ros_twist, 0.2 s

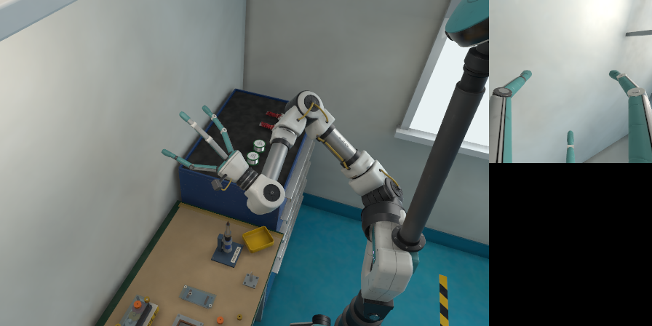R 652 -50 701, 85 -30 43, -52 -38 77, 175, tips 0 -96 200, 83 48 200, -83 48 200. Camera 357 721 1340, 12 -72 -69, -98 -20 4

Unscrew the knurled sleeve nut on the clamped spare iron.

twist: {linear: {x: 0.009, y: -0.151, z: 0.016}, angular: {x: 0.16, y: -0.04, z: -0.31}}
gripper: {position: 0.175}
thumb: {thumb_x: 0.000, thumb_y: 0.000, thumb_z: 0.000}
index: {index_x: 0.000, index_y: 0.000, index_z: 0.000}
middle: {middle_x: 0.000, middle_y: 0.000, middle_z: 0.000}
